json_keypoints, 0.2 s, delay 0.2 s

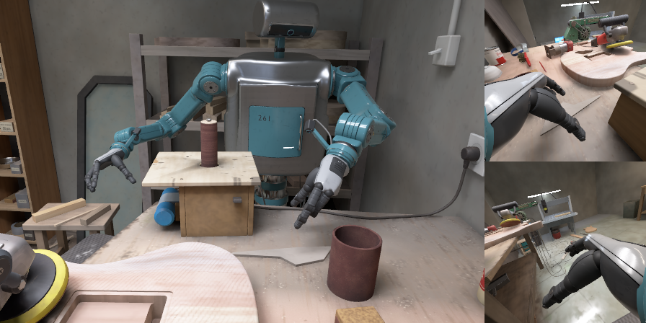R 439 -491 851, 65 52 -56, 66 -74 8, 96, tips 15 -12 123, 21 106 124, 4 106 125. L 730 36 930, 1 -56 -83, -100 0 -1, 58, tips 15 4 124, 15 -94 125, 6 -44 75. Camera 1365 -36 1247, -95 -7 -32, -8 100 2
{"right": {"points": [361.3, -553.3, 917.5, 400.6, -447.6, 846.4, 477.5, -534.0, 855.1], "thumb": [15.0, -12.0, 123.1], "index": [21.2, 105.6, 124.3], "middle": [4.0, 106.3, 125.3]}, "left": {"points": [728.1, 103.3, 1029.3, 690.7, 35.5, 929.7, 768.6, 35.9, 930.6], "thumb": [15.0, 4.2, 124.3], "index": [15.2, -93.7, 125.2], "middle": [5.9, -43.8, 74.5]}}

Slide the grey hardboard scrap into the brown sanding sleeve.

{"right": {"points": [361.4, -553.2, 917.4, 400.7, -447.5, 846.4, 477.6, -533.9, 855.1]}, "left": {"points": [737.4, 85.6, 1052.3, 711.8, 17.2, 952.4, 771.7, 19.3, 953.7], "thumb": [15.2, -6.4, 120.7], "index": [16.2, -76.8, 107.3], "middle": [5.8, -43.6, 74.4]}}
